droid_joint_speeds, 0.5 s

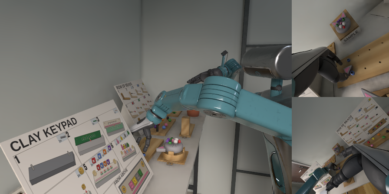R joints 96 52 -16 144 79 -86 149, 478 -127 312, 30 95 -12, 86 -32 -39, 96, tips 15 -12 123, 21 106 124, 4 106 125. L joints 140 26 -119 92 76 -63 80, 698 143 52, 0 0 -100, -99 -16 0, 19, tips 15 -23 124, 15 -70 126, 6 -43 74. Torso joints 62. Camera 451 915 408, 27 -95 -18, -96 -27 0

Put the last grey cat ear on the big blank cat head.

[0.00, 0.00, 0.00, 0.00, 0.00, 0.00, 0.00, 0.00, 0.000, 0.000, 0.000, 0.000, 0.000, 0.000, 0.000, 0.000, 0.000, -0.03, 0.00, -0.01, 0.01, -0.03, 0.01, 0.04, 0.80, 0.000, 0.000, 0.000, 0.000, 0.000, 0.000, 0.000, 0.000, 0.000, 0.000]
